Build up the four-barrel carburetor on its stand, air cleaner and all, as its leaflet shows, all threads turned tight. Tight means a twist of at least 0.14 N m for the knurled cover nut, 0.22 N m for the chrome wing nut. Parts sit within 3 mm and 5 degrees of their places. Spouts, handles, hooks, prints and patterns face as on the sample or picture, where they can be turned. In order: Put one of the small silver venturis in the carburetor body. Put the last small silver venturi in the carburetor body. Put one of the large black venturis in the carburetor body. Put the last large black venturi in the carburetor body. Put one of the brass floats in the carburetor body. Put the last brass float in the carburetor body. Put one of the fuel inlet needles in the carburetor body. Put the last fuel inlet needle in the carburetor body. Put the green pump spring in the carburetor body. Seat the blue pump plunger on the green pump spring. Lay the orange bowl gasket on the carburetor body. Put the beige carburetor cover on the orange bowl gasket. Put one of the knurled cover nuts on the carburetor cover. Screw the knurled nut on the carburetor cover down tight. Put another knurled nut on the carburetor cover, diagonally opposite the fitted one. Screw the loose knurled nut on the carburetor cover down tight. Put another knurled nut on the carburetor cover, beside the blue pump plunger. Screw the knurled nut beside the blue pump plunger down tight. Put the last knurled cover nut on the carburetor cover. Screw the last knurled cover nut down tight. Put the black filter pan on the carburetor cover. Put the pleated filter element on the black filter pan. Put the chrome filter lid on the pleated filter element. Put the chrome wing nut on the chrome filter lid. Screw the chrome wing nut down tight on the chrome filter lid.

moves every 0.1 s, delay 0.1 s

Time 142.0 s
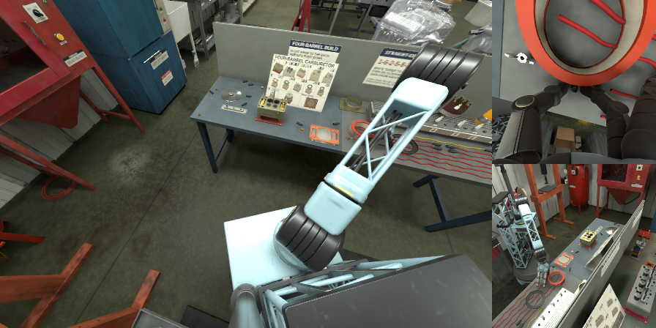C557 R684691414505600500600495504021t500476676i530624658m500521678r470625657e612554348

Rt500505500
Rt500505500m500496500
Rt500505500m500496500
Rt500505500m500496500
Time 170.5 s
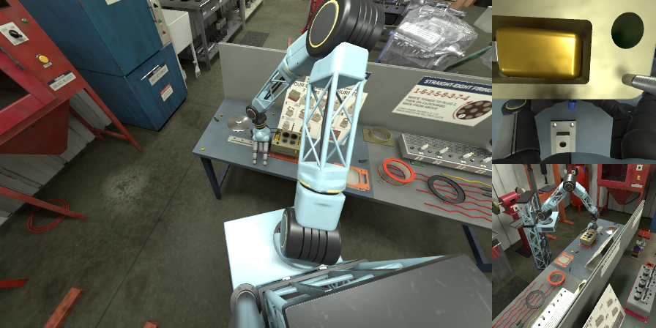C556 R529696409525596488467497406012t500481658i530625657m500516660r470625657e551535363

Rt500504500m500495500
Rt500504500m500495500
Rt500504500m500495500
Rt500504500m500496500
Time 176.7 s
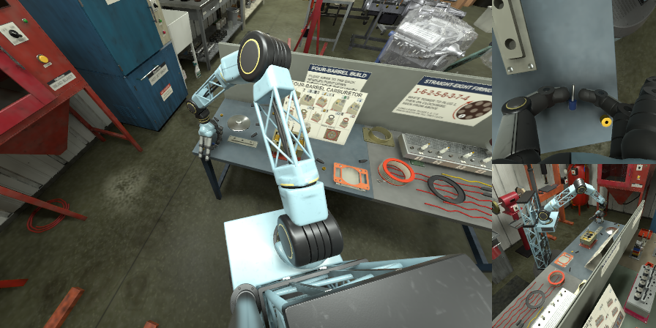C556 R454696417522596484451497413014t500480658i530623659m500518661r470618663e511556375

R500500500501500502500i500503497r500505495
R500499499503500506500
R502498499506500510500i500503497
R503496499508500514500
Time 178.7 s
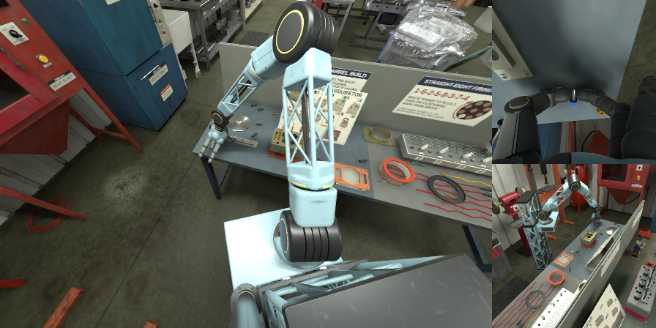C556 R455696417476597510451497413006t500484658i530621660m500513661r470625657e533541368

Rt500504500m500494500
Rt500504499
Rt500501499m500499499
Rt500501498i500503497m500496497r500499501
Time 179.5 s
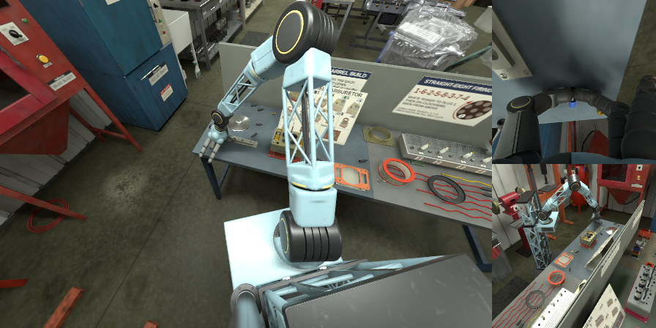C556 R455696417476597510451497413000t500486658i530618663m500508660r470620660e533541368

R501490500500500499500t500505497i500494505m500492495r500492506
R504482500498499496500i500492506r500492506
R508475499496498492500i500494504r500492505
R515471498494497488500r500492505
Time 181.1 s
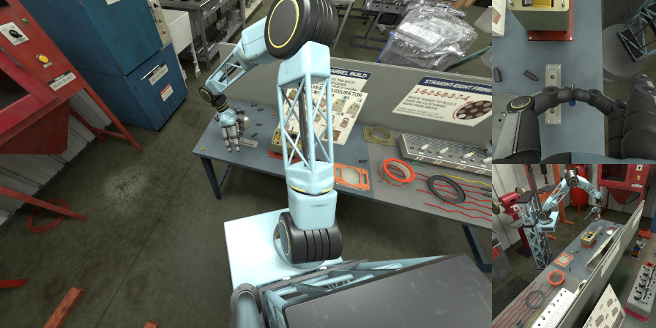C556 R494666409549586483466500406000t500486658i530608670m500508660r470598676e527533360

R536485494495496480500
R535486493495496480500
R536486493495496480500
R536486493495496480500
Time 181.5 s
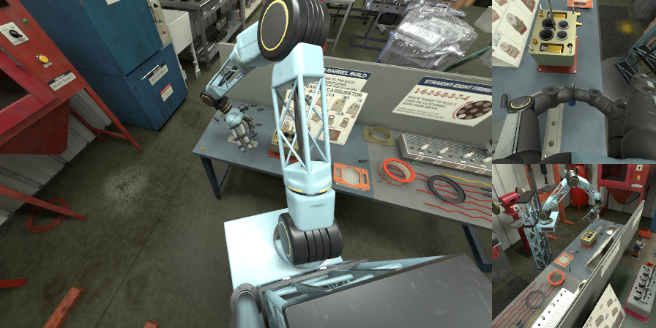C556 R509659406570569480471501404000t500486658i530608670m500508660r470598676e523534360

R536486493496496480500e493505504
R536487493496496480500
R537489493496496480500
R538492492496496480500
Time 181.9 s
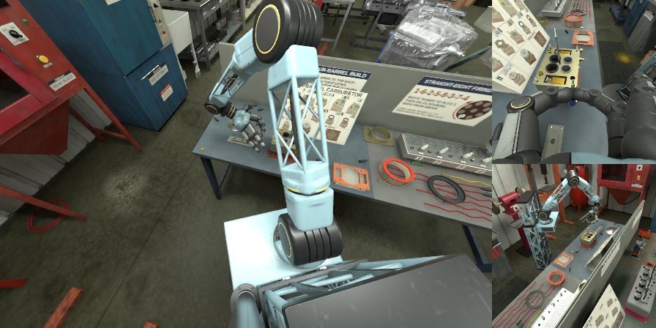C556 R524653404586547481477502403000t500486658i530608670m500508660r470598676e520535361

R538496492497496480500
R536505493497496480500
R530514494497496481500e481525517
R519521496498497485500e474526515
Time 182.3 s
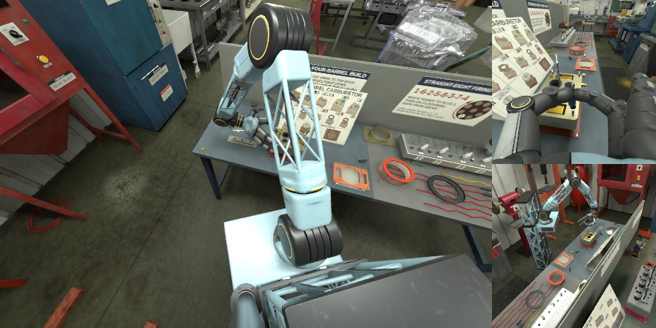C556 R539652401596522484483503401000t500486658i530608670m500508660r470598676e517540364

R509521497499498491500e476524513
R502516499499499495500
R502510500
R500505500500499500500
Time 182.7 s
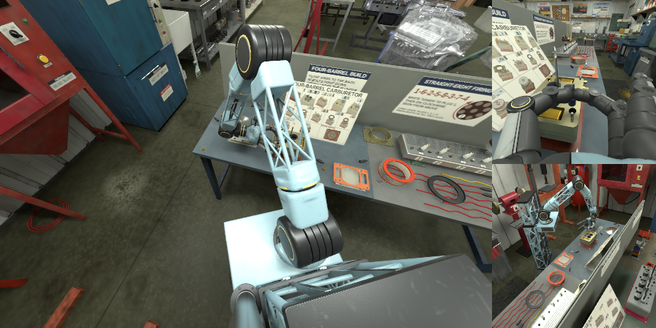C556 R542660400599509486486503401000t500486658i530608670m500508660r470598676e509549370

hold
hold
hold
R500504500499503497500e488509503
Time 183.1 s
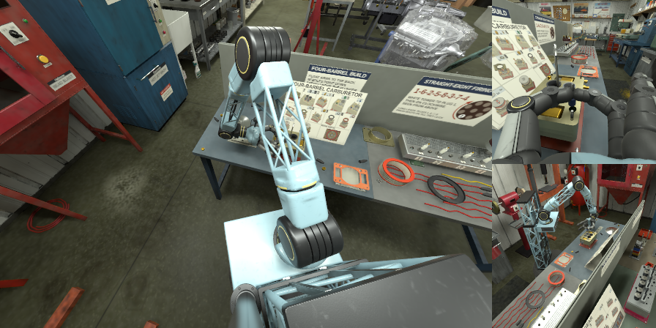C556 R542660400599510487487503401000t500486658i530608670m500508660r470598676e508550370

R499507500498505494500e477518505
R498508500497505493500e475521505
R498505499497504494500e481517503
Re489510502
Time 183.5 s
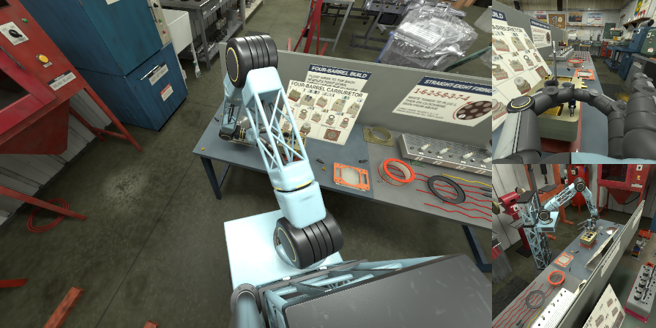C556 R542662399598502481481501402000t500486658i530608670m500508660r470598676e502555372

R500501500
hold
hold
hold
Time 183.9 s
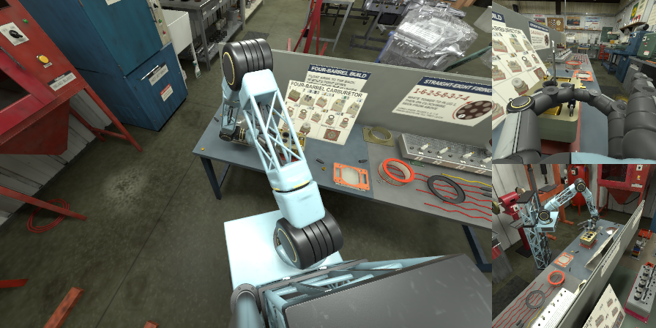C556 R542663399598500480480501402000t500486658i530608670m500508660r470598676e499558372

R500501500e496501499
R500502501e491502497
R500504501e488504497
R501505500e489504497
R501506500e492504499
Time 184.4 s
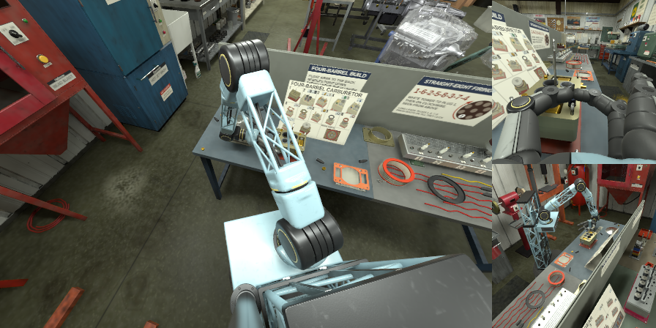C556 R542664400598500480480501402000t500486658i530608670m500508660r470598676e496558371

R500506500
R500506500
R500506500
R500506500
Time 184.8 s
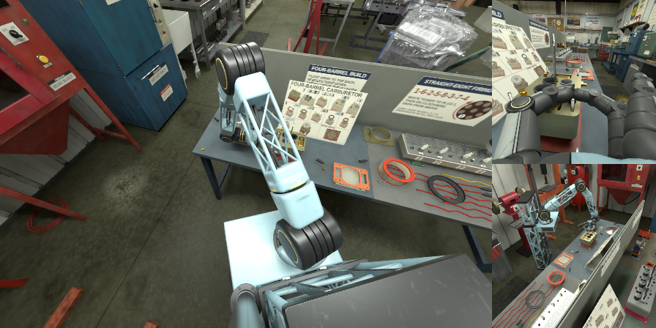C556 R542666400598500480480501402000t500486658i530608670m500508660r470598676e494560372

R500505500
hold
hold
hold
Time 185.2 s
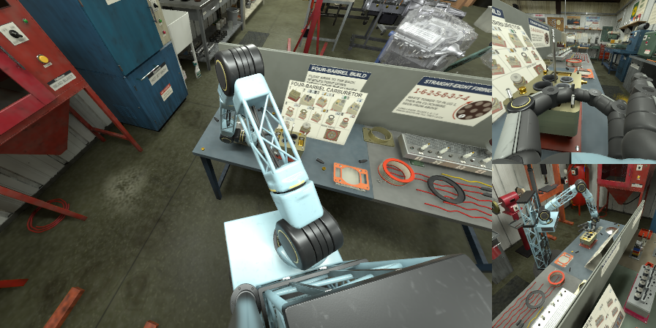C556 R542668400598500480480501402000t500486658i530608670m500508660r470598676e493561372

R500500500
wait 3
Rt500503498m500495498
Rt500501500m500499500
Rt500499500m500501500
hold
Rt500498500m500502500
Rt500498500m500502500
Rt500495500m500504500
Rt500492500i500507495m500507500r500512493
Rt500492500i500512491r500515491
Rt500493500i500512491r500515490
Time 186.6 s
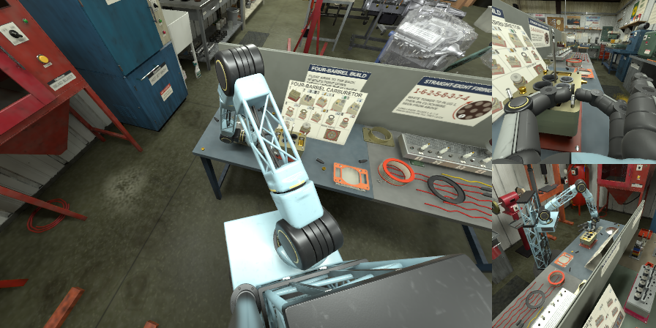C556 R542668400598500480480501402006t500482658i530609670m500512660r470599675e493561372

Ri500510491r500513490
Ri500506495r500513490
R500498500t500499500i500505496r500511492
R500494500t500501500
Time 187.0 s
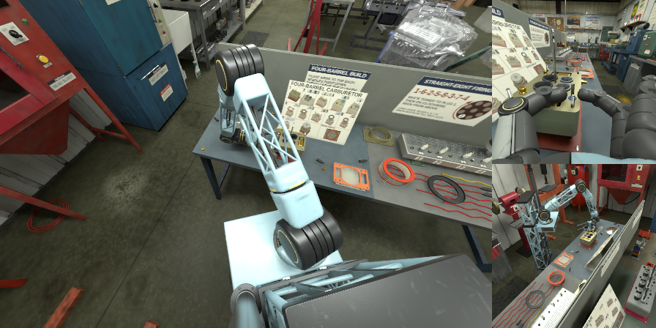C556 R542668400598500480480501402017t500476658i530620661m500516660r470618663e493561372

R500492500t500504500m500497500r500502498
Rt500506500m500494500
R500498500t500506500
Rt500505500m500494499
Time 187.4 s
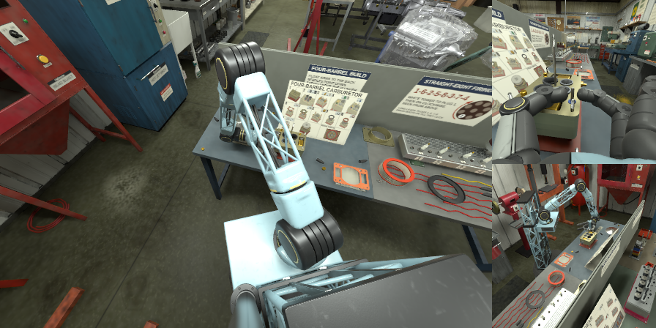C556 R542665400598500480480501402012t500479658i530622659m500514661r470622659e494559371

Rt500504500m500495499
Rt500504500m500496500
Rt500504500
Rt500505500m500501500
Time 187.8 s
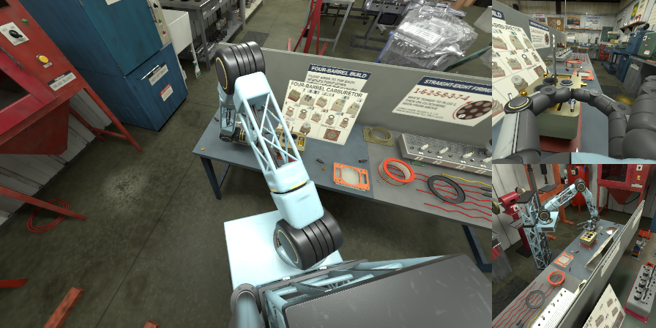C556 R542665400598500480480501402001t500484658i530622659m500508660r470622660e494559371

Rt500505500m500501500
Rt500500499m500499499
Rt500501498m500495498r500502498
Rt500502497i500498501m500492496r500499501
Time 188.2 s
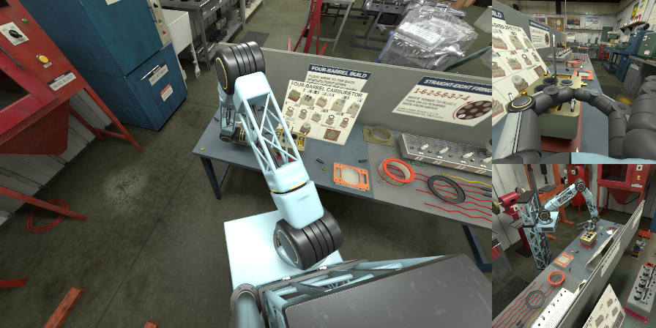C556 R542665400598500480480501402000t500487659i530622659m500509661r470622660e494559371

Rt500504497i500494505m500491495r500494505
R500501500i500491507r500492506
R500503500i500493505r500491507
R500504500i500495504r500493505
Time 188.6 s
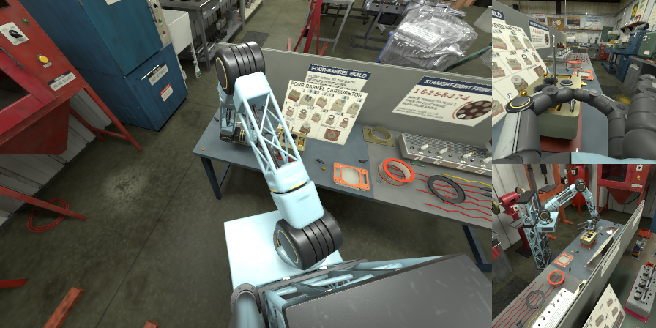C556 R542665400598500480480501402000t500486658i530615665m500507660r470617664e494559371

R500505500i500498501r500493505
R500505500r500496503
R500505500r500496503
R500504500i500496502r500499501
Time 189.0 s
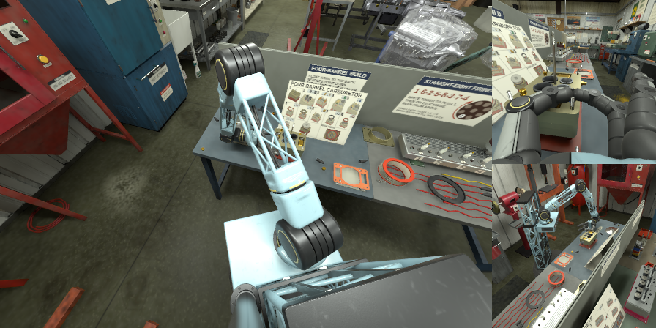C556 R542667400598500480480501402000t500486658i530608670m500507660r470609670e493561372

Ri500494504
hold
Ri500495503
Ri500499500
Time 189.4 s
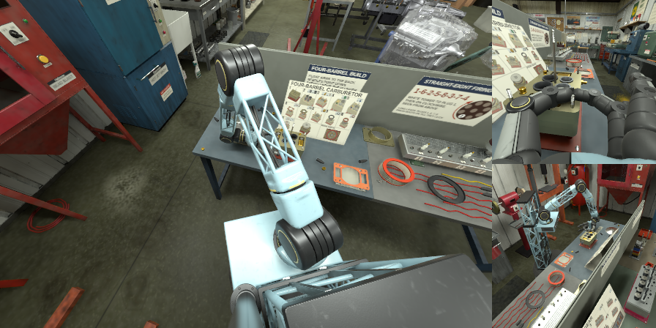C556 R542667400598500480480501402000t500486658i530604673m500507660r470607671e493561372

R500502500
R500504500i500499500
Ri500497501
Ri500496502
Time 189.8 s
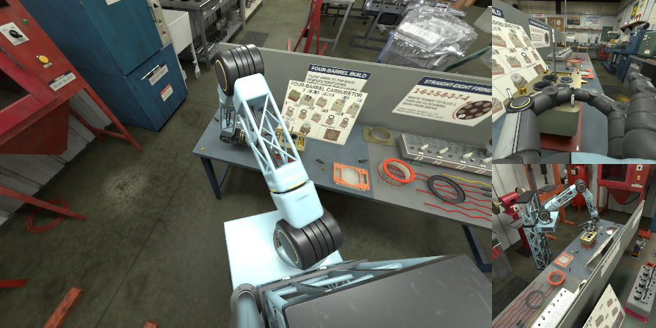C556 R542668400598500480480501402000t500486658i530602673m500507660r470606671e493561372

R500503500i500496502
Ri500496502
hold
R500502500t500503498i500499500m500495497
R500500500t500501500i500502499m500499500r500501500
R500499500t500499500m500501500
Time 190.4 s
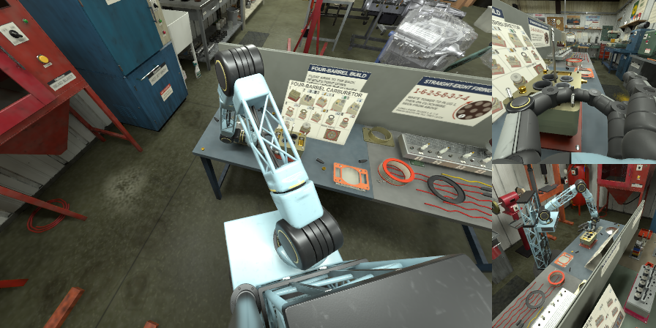C556 R542668400598500480480501402000t500486658i530596676m500507660r470606671e493561372

hold
Rt500498500m500502500r500501500
Rt500498500m500502500
Rt500494500m500504500r500499501
